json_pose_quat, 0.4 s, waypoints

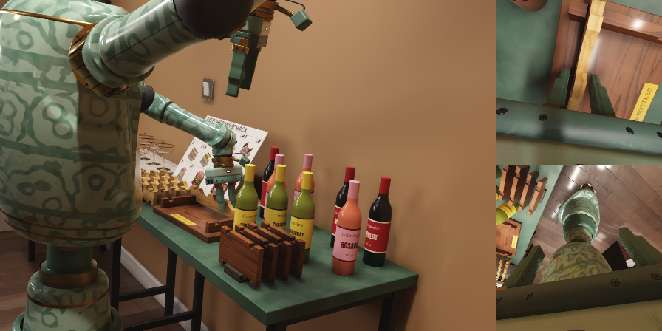R 277 -269 451, -9 12 -99, -48 -88 -7, 110. L 452 280 57, 11 -24 -97, -94 -34 -2, 29. Base. Camera -7 -1132 495, 34 92 -20, 94 -32 9
{"right": {"position": [0.277, -0.269, 0.451], "rotation": [0.049, -0.967, 0.244, 0.061], "gripper": 0.110}, "left": {"position": [0.452, 0.280, 0.057], "rotation": [0.067, 0.812, -0.569, 0.112], "gripper": 0.029}, "base": [0.000, 0.000, 0.000]}

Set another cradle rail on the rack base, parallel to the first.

{"left": {"position": [0.434, 0.308, 0.088], "rotation": [0.092, 0.802, -0.578, 0.119]}}
